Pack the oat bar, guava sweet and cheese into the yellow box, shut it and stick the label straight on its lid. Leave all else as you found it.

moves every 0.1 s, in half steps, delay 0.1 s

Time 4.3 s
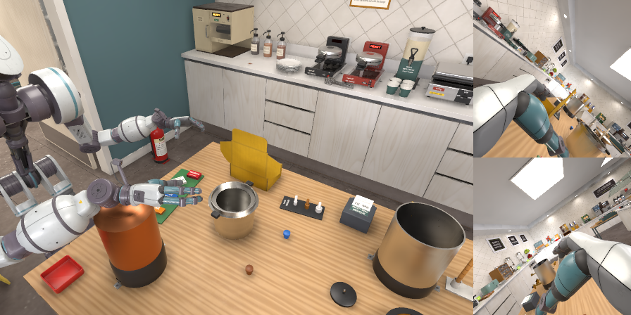C536 R459653424584527548555465424119t521486652i530630654m506630655e300687376 L434699589540514410409519462119t521513652i530370654m506370654e280730613

hold
R500490502e503520520 L500494500
R500472502e505544554 L502478500500500498500e505490493
R499452504500500498500e507546582 L502458498e509478489
R498436502497500496500e510528591 L502446498498500498500e507466491
R498434500e510510589 L500440500e506460497
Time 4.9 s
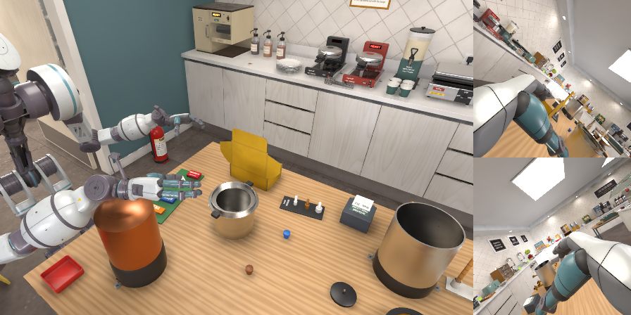C536 R459643425584526548555464425119t521486652i530630654m506630655e301693389 L435691589541512410410520462119t521513652i530370654m506370654e281726611

R498444500e506494578 L500448500e504460499
R500452502e503484568 L500452500e504462497
R500456502e501480566 L500456500e502464498
R500464500e499478567 L500460500e500464500
R500474500e495478571 L498468500e498464502
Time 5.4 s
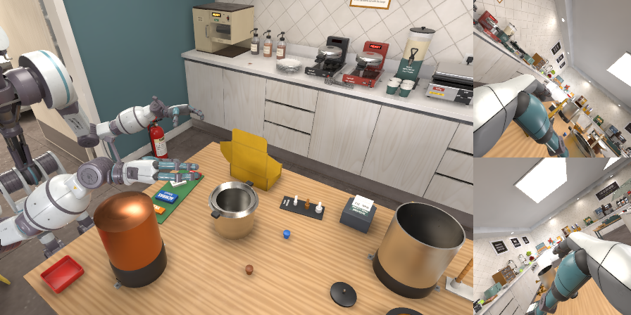C536 R459629424584526548555463425119t521486652i530630654m506630655e302689407 L435678589541512409410520462119t521513652i530370654m506370654e283716611

R502494500502502502500e492478574 L498482502502500502500e496468501
R504516499503502504500e495500567 L498500502503500504500e493478505
R504524499e500512544 L498508502
Re502518518
hold
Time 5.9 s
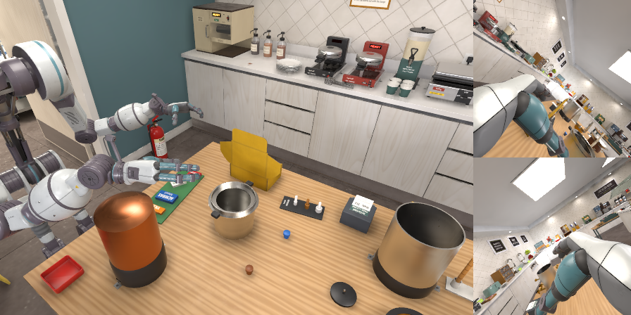C536 R459632424584527548555465424119t521486652i530630654m506630655e301688420 L434677590541514410409519462119t521514652i530370654m506370654e281711611

hold
hold
Li499500500m500506500
Li496500500m500535495
Li494500499m501565470
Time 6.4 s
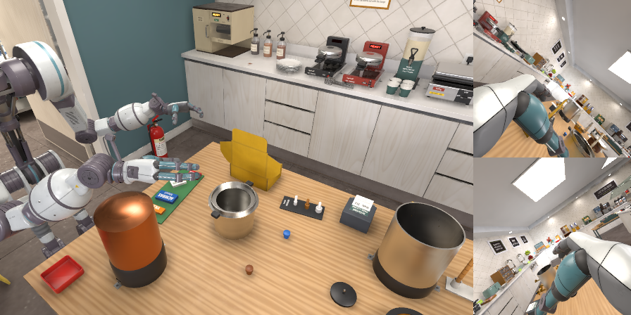C536 R459631424584527548554465424119t521486652i530630654m506630655e302688420 L434677590541514410409519462117t521514652i529371654m506381654e281711611

Li493500499m502563449
Lm503538447
Lm502513467
hold
Lm500501496
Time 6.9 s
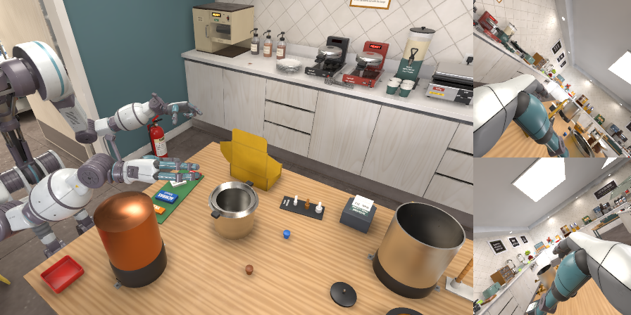C536 R459631424584527548554465424119t521486652i530630654m506630655e302688420 L434677589541514410409519462085t521514652i522370653m509445595e281711611

hold
hold
B498502498
B495504495
B491506492
B488508490
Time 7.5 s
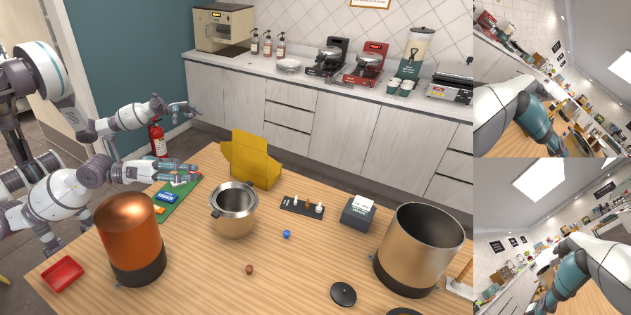C536 R457631424585527546553465423119t521486652i530630654m506630655e300688421 L435677589539514409409519464086t521514652i522370653m508445593e282711613

B486510488
B484512485
B481514483
B478516480
B476518478
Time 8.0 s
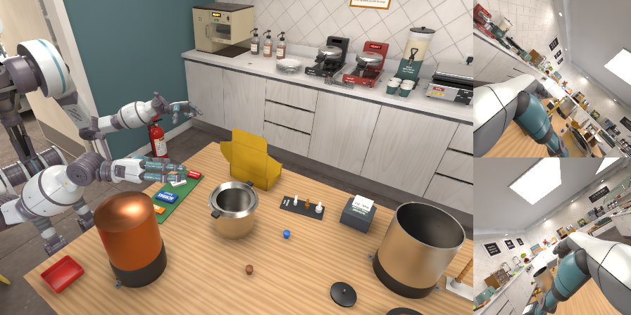C536 R449631423587527542549465420119t521486652i530630654m506630655e291688430 L435677590534514407407519469086t521514652i522370653m508445593e284711623

B473520475
B471522473
B468524471
B466526469
B464528467
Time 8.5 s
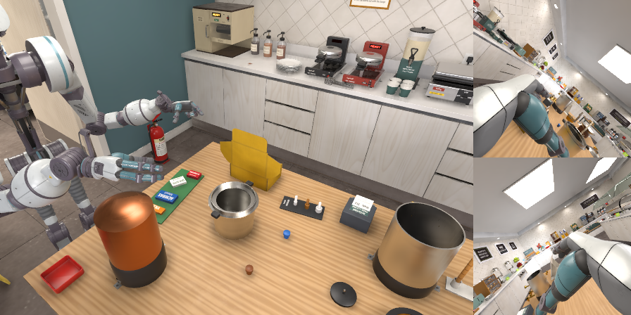C536 R432631424591527533541465416119t521486652i530630654m506630655e276688446 L436677591525514404404519478086t521514652i522370653m508445593e289711639

B462529465
B460531463
B458533462
B456534460
B455535458
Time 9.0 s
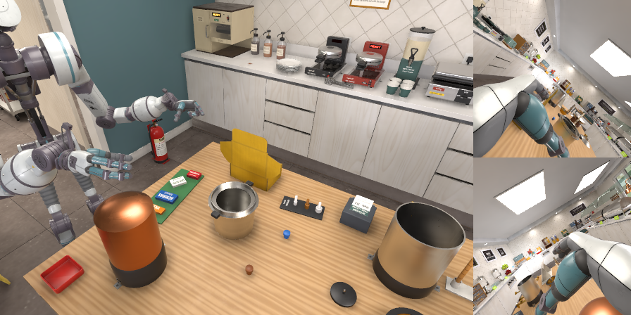C536 R409631428595527519528465410119t521486652i530630654m506630655e260688470 L437677593510514401402519493086t521514652i522370653m508445593e298711660

B453537456
B451538455
B450539454
B449540452
B448541451
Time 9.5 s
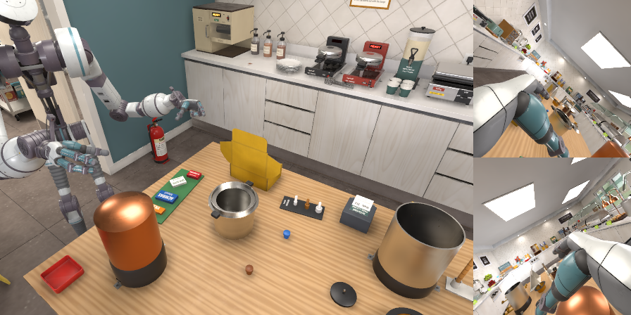C536 R386631435596527505514465407119t521486652i530630654m506630655e244688503 L438676594495514401402519507086t521514652i522370653m508445593e312711683

B446542450
B446543450
B445544449
B444545448
B443545447
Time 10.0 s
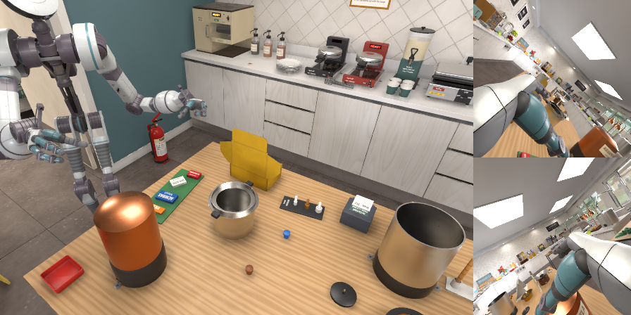C536 R357631451595527485495465406119t521486652i530630654m506630655e232688541 L441676595475514404406519527086t521514652i522370653m508445593e333711706

B443545447
B443545447
B443545447
B443545447
B443545447
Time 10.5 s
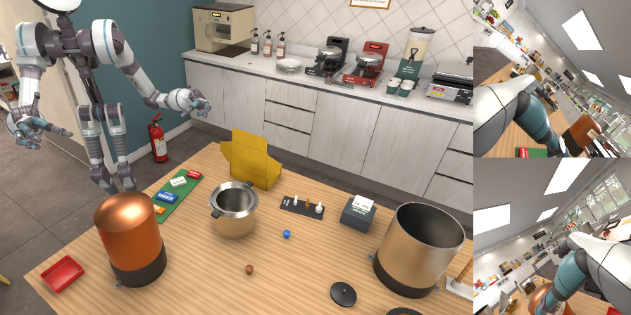C536 R333631471591527467477465409119t521486652i530630654m506630655e228688583 L443676596457514411413519545086t521514652i522370653m508445593e359711725

B444545447
B444545447
B444545448
B444544449
B445543449
